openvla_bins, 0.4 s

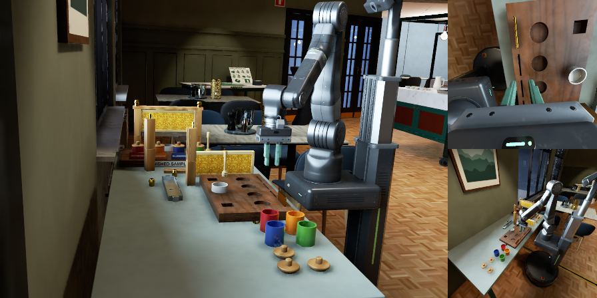R 164 44 1517, -4 98 21, -98 0 -20, 26. Base. Camera 503, 4 -98 -22

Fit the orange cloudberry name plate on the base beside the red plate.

107 108 209 128 128 128 60 128 128 128
